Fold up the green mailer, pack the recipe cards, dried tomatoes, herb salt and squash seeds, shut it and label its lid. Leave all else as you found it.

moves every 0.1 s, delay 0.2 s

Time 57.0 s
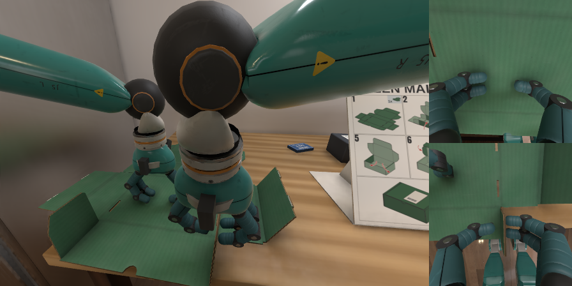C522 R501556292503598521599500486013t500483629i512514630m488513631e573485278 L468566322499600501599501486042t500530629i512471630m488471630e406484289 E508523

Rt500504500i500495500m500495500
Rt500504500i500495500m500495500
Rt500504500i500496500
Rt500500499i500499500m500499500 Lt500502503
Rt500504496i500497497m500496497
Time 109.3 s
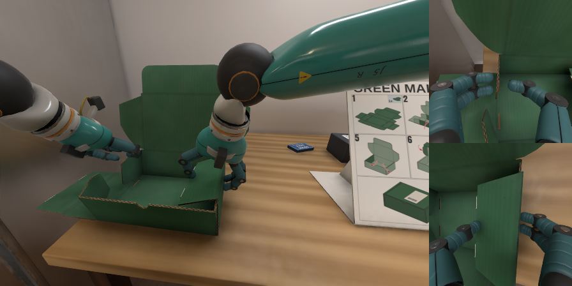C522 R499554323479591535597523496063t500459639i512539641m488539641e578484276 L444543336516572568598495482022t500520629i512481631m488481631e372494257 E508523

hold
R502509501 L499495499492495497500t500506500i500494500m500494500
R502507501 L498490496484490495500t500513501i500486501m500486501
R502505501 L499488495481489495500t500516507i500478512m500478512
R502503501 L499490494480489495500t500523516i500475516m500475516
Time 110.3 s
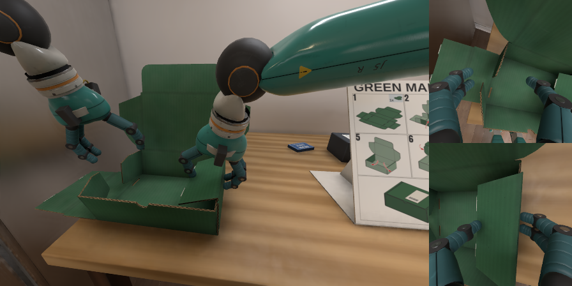C522 R499553323480592535597522496063t500459640i512539641m488539642e578483277 L443536330513593534597481515098t500557646i512443647m488443647e376487264 E508523

L498498498485486491500
L499499499486486490500
L500500499486485490500
L499500499486485490500
L499500499486485489500
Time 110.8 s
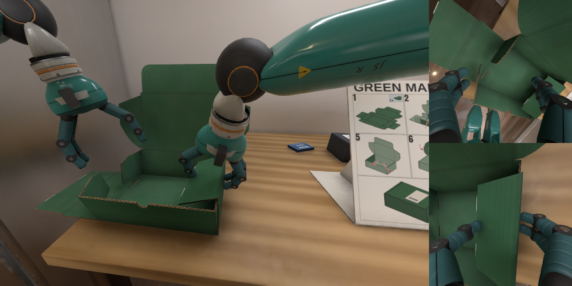C522 R499553323481592535597522496063t500459640i512539641m488539642e578483276 L443534328525596511585473545110t500564646i512438646m488438647e378487267 E508523

L499501499486485489500
L499501500487486489500
L499502500487486489500
L499502500487486488500
L500503500487486488500
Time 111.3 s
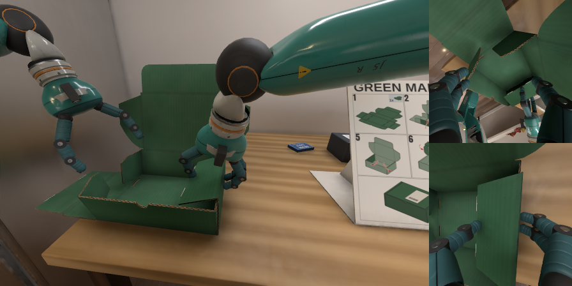C522 R499553323481592535597522496062t500459640i512539641m488539642e578483276 L443534327543590496562473574110t500564646i512438646m488438646e378490266 E508523

L500504500487486488500
L500504500487487487500
L500505500487487487500
L500506500487487486500
L500507500487488486500
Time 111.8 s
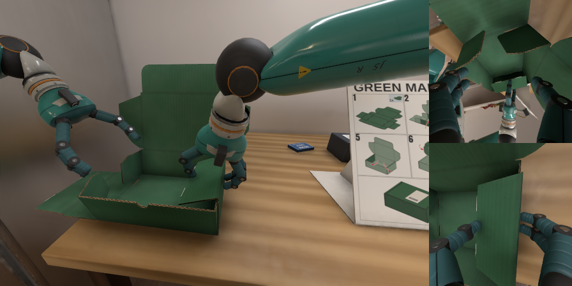C522 R499553323481592535597522496062t500459640i512539641m488539642e578483276 L443535326565575490535482592110t500564646i512438646m488438646e378495264 E508523

L502508500488490485500
L503509500488491483500
L503511500488493482500
L503512500489495483500
L503508500493497489500
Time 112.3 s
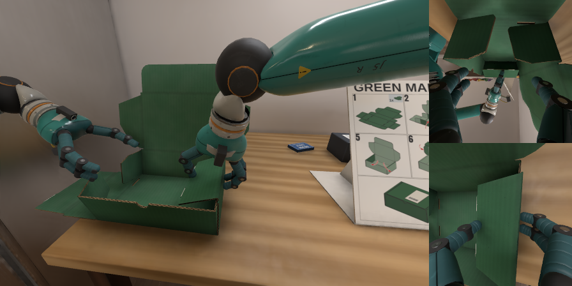C522 R499553323481592535597522496062t500459640i512539641m488539642e578483277 L444538326586550489513499599110t500564646i512438646m488438646e379504260 E508523

hold
hold
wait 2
L500500500
L500500499
L500500499
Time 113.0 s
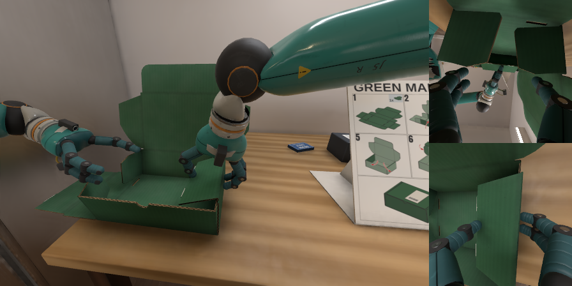C522 R499553323481592535597522496062t500460640i512539641m488539642e578483276 L445540326592537489510506599110t500564646i512438646m488438646e382510259 E508523

hold
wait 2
L501503502
L501509505
L501513506
L501512503
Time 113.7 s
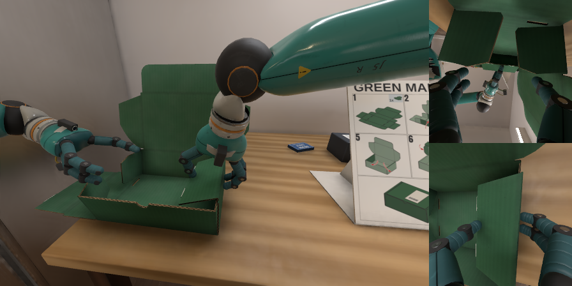C522 R499553323481592535597522496062t500460640i512539641m488539642e578483277 L446541326592537489510506599110t500564646i512438646m488438646e382510259 E508523

L500511501
L499512500
L499512500i500501501
hold
L499510499i500502501
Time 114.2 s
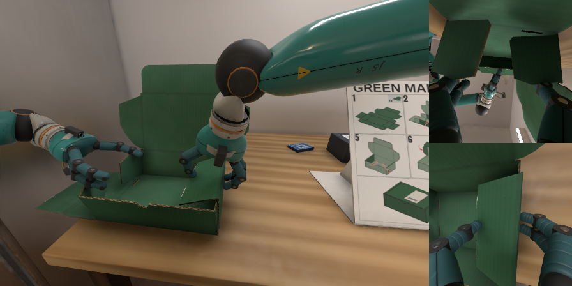C522 R499553323481592535597522496062t500460640i512539641m488539642e578483277 L446545328592537489510504599110t500564646i512436646m488438646e385512261 E508523

L500509499i500503501
Lt500496501i500504501m500503501
Lt500486502i500511502m500511502
L499510499t500474501i500520502m500520502
Lt500463498i500529501m500528500
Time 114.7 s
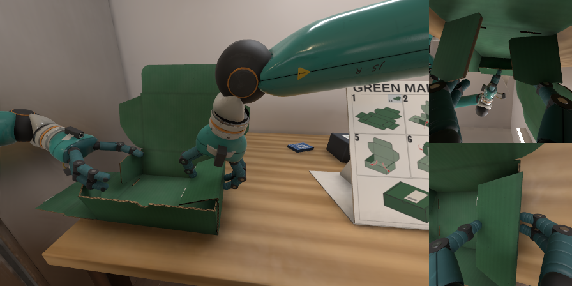C522 R499553323481592535597522496062t500460640i512539641m488539642e578483277 L446545328592538490510503599109t500563646i512436646m488438647e384512261 E508523

Lt500469496i500526500m500525499
Lt500480496i500520498m500517498
L500507500t500495498i500510498m500505498
L499508500498500499500t500509501i500500499m500495499
L499509500499500499500t500512501i500496500m500491500
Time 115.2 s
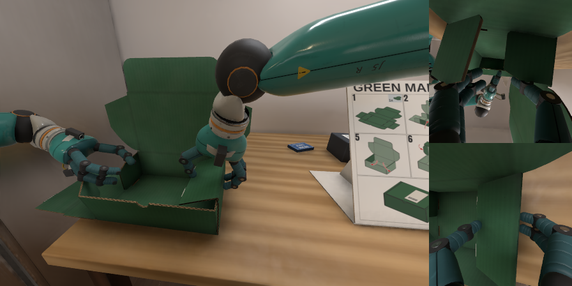C522 R499553323481592535597522496062t500460640i512539641m488539642e578483277 L446546328592538489509505599042t500525644i512463647m488469647e384512261 E508523

Lt500516502i500492501m500488501
Lt500519501i500490500m500488500
L500509501t500519501i500491500m500489500
L500510501i500496500m500496500
Lt500512500m500499500
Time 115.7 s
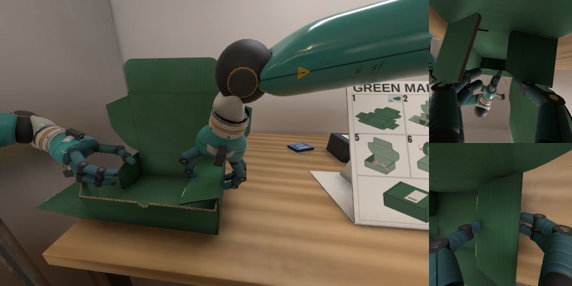C522 R499553323481592535597522496062t500460640i512539641m488539642e578483277 L446546328592538489509506599059t500535645i512458647m488459647e385512261 E508523

L500510500497500500500t500501500i500503500m500503500
Lt500490499i500509500m500509500
Lt500481497i500515499m500514499
Lt500482496i500516499m500515498
Lt500491498i500510500m500508499
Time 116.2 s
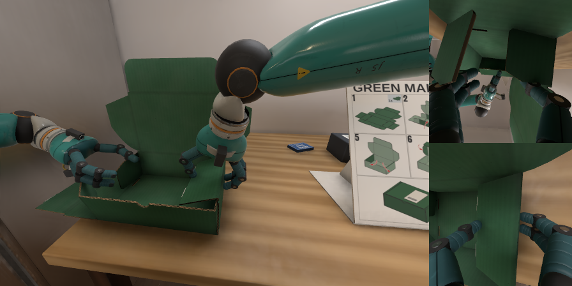C522 R499553323481592535597522496062t500460640i512539641m488539642e578483277 L446546328592538489510505599068t500541645i512455646m488457647e385512261 E508523

Lt500502500i500503500m500500499
Lt500508502i500497500m500495500
Lt500510502i500494500m500493500
Lt500510502i500494500m500494500
R500504501 Lt500509501i500495500m500495500
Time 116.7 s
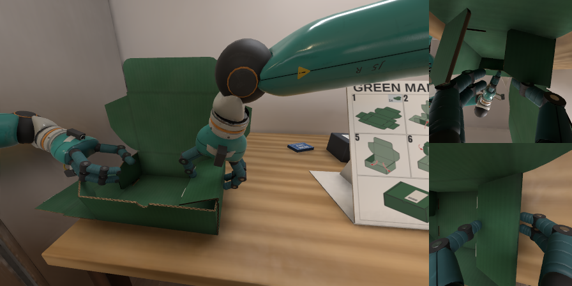C522 R499553323481592535597522496062t500460640i512539641m488538642e578483277 L446546328592538489510505599045t500529642i512466646m488467645e385512261 E508523

Lt500509501i500496500m500496500
Lt500509501i500497500m500497500
Lt500509501i500497500m500497500
hold
L500508500494499501500t500509501
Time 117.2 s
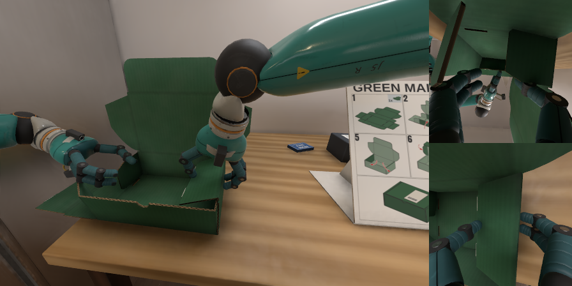C522 R499553323481592535598522496062t500460640i512539641m488539642e578483277 L446546328592537489510504599057t500534643i512460646m488460645e385513261 E508523

L500507499491498501500t500510502i500497501m500497501
L500506497489497501500t500513502i500494501m500494501
L500506497490498501500t500513502m500494501
L500506497491498501500t500515501i500493500m500493501
L500506497491498501500t500515500m500495500
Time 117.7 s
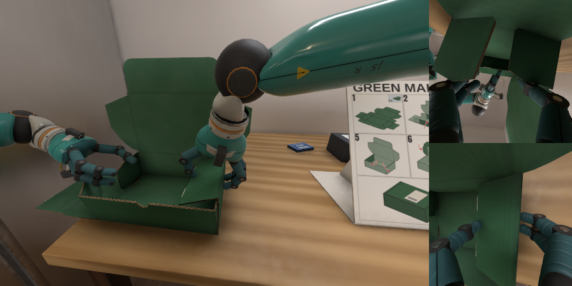C522 R499553323481592535598522496062t500460640i512539641m488539642e578483277 L446545327592537489507512599068t500540645i512455647m488455646e384512260 E508523

L500506496492498501500t500518499i500494500m500494500
L500507497493498501500t500517499
L499507497494499501500t500518498i500495500m500495500
L499508497t500516498m500496500
L499508497t500516497i500495500m500495500
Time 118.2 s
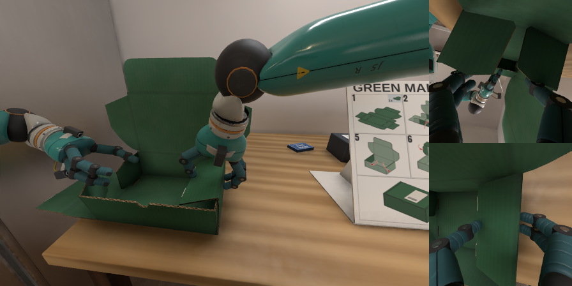C522 R499553323481592535598522496062t500460640i512539641m488539642e578483277 L446544325592538489503520598089t500553646i512447647m488447647e382511259 E508523

L500507496m500496500
L500500497497500499500i500494500m500495500
L500499496t500496502m500496500
L500500496i500494500m500495500
L499501497m500496500
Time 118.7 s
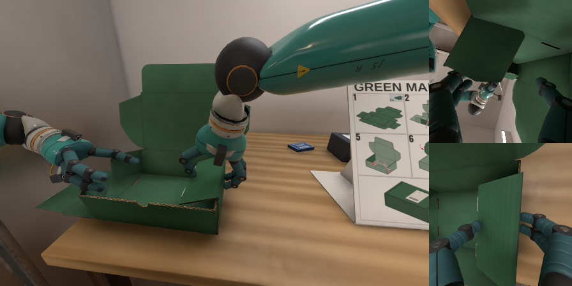C522 R499553323481592535598522496061t500460640i512539641m488539642e578483277 L446545323592538488503523597112t500570643i512441647m488441647e381511257 E508523

L499500497t500500501i500495500m500494500
L500500496m500496500
L500501496t500504500i500495500m500495500
L499501497
L499500497t500505500i500495500m500495500
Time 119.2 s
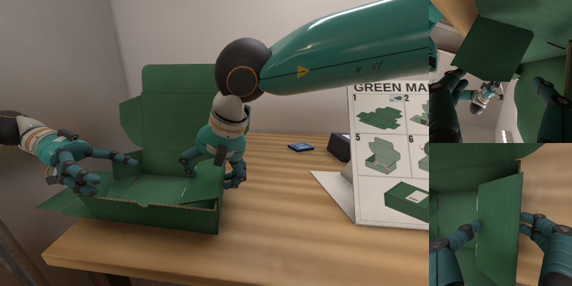C522 R499553323481592535598522496061t500460640i512539641m488539642e578483277 L446545321592538488503524597116t500567646i512434647m488434647e380511255 E508523

L500500496
L500501496t500505500i500496500m500495500
L500501497
L500501498i500498500
L500501499501500500500
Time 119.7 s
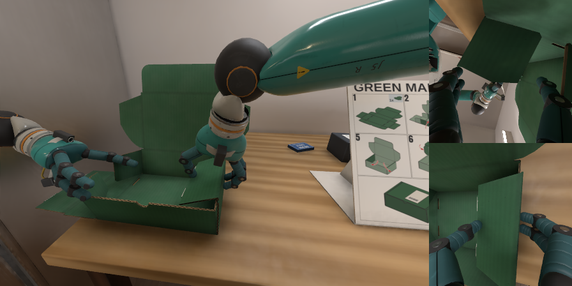C522 R499553323481592535598522496061t500460640i512539641m488539642e578483277 L446545319592538488503524597126t500574645i512427647m488427647e378511254 E508523

L499503499504501499500
L498506499508503499500
L497508499510505499500
L497508499511505498500
L497508500511504498500
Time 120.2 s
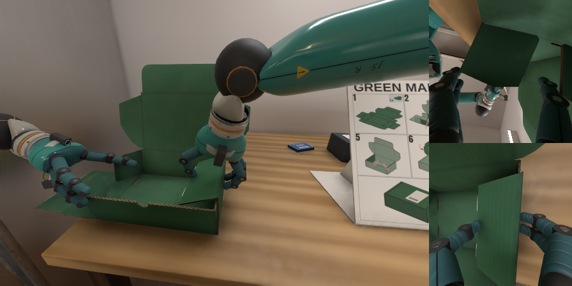C522 R499553323481592535598522496061t500460640i512539641m488539642e578483277 L445546318592538488506515599126t500575645i512426647m488426647e378512252 E508523

L497507500509504499500
L498505501506503500500t500497501i500502501m500502501
L500503502504501500500t500491503i500507502m500507502
L500502502t500483505i500513504m500513504
L500501503t500471505i500522505m500523505
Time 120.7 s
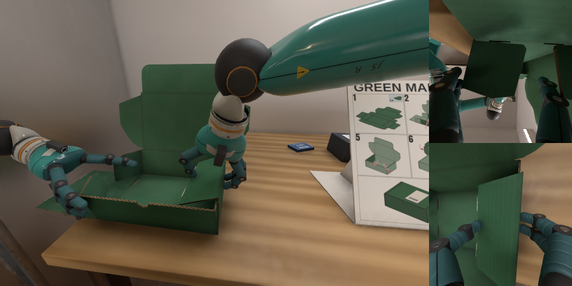C522 R499553323481592535598522496061t500460640i512539641m488539642e578483277 L444549318592538488513499599126t500574646i512426647m488426647e380514252 E508523

L500501504t500465503i500527504m500528505
L501501503t500472502i500522503m500524504
L501500503t500488499i500511500m500514501
L501499504t500493498i500508499m500512499
Lt500504498i500499499m500503499
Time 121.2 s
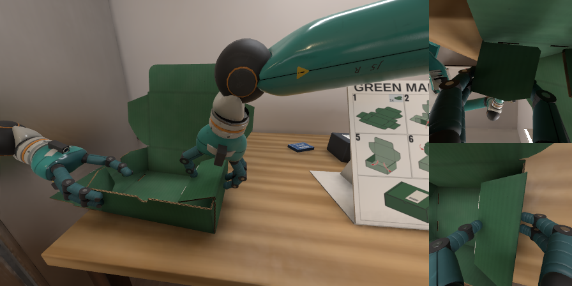C522 R499553323482592535598521495061t500460640i512540641m488538642e578483277 L444550319592538488514498599066t500535652i512454653m488450653e380514253 E508523

Rt500506499i500495500 Lt500532495i500477494m500481494
L502499502t500535495i500472493m500477493
Rt500507498i500493500m500497500 L501500501t500526495i500480494m500479493
Rt500508498m500496500 Lt500510497i500493497m500493497
Lt500502499m500501500
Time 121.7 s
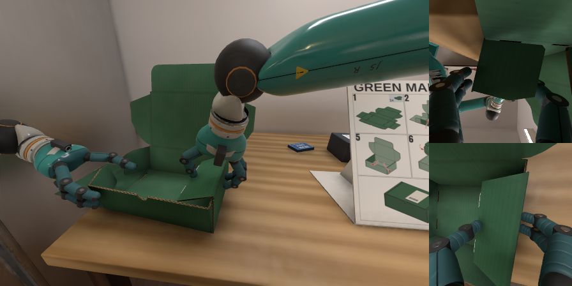C522 R499553323482592535598521495061t500460640i512540641m488538642e578483277 L444549320592538488513498599107t500561647i512438648m488437647e381514254 E508523

Rt500510498i500492500m500495500 Li500501501
hold
Rt500512497i500491499m500494499 Lm500501501
Li500501500
Rt500513497i500489499m500493499 L500502500
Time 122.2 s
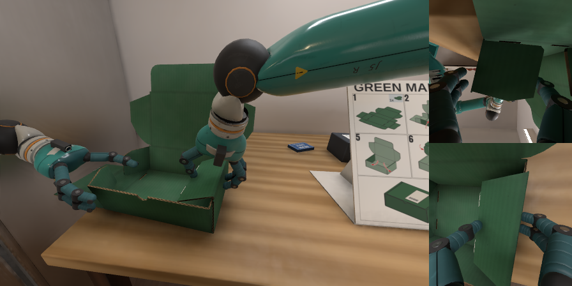C522 R499553323482592535598521495061t500461640i512539641m488537642e578483277 L444549320592538488513498599114t500566645i512435647m488435646e381514254 E508523

L500504500
Rt500515497i500488499m500492499 L500505500
hold
Rt500517496m500491499
Ri500487498m500490498
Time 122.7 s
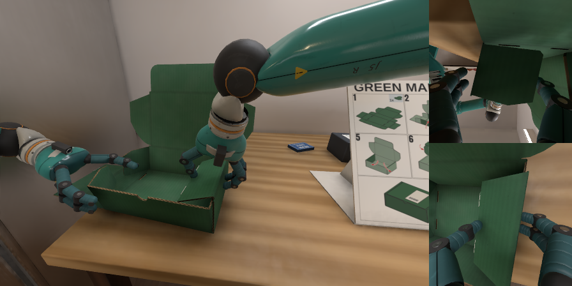C522 R499553323482592535598521495060t500461640i512539641m488537642e578483277 L444551320592538488513498599114t500566645i512436646m488435647e381515254 E508523

Rt500518495i500486498
L497499501500503502500
Rt500519494i500486498m500489498 L492497501500508507500
L485495501500509512500
L478493500502505516500
L475495500504501518500
L476497501504500518500
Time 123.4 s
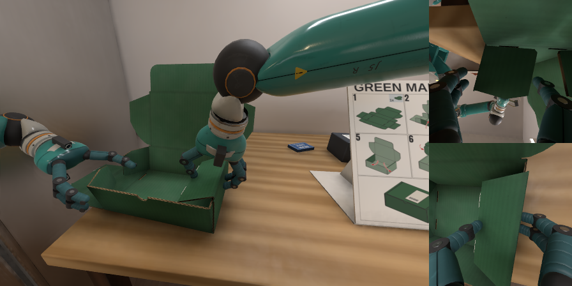C523 R499553323482592535598521495059t500461640i512539641m488536641e578483277 L441550320587546481522500598114t500566645i512436646m488435647e381510258 E508523

L482499502503500515500
L489500502502500511500
L495501501501500506500
hold
L499500500
